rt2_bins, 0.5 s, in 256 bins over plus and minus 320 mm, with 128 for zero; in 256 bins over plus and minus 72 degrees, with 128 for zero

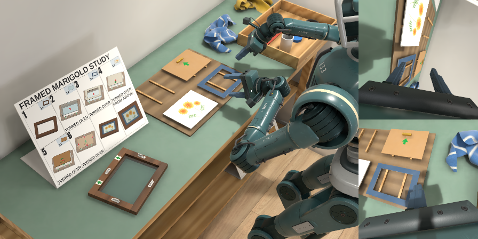R 518 -273 876, 53 21 -82, 35 -94 -1, 0. L 456 -66 893, 91 -7 -41, 41 -3 91, 64. Base. Camera -117 1327 2073, 36 -64 -67, -85 -52 4

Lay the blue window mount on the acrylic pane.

0 128 128 128 128 128 128 255 130 119 124 128 128 127 107 128 128 128
